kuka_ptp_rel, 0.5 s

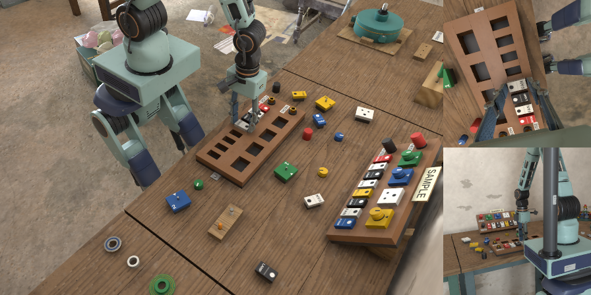R joints -4 18 6 135 -4 26 -77, 358 55 56, 0 0 -100, -100 -1 0, 53. Torso joints 347. Base. Camera 770 -602 777, -41 54 -74, 79 61 2

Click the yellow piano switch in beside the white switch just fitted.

PTP_REL {A1 -1.54, A2 -1.43, A3 -0.49, A4 -0.69, A5 0.59, A6 2.24, A7 3.83}
GRIP(59.7)
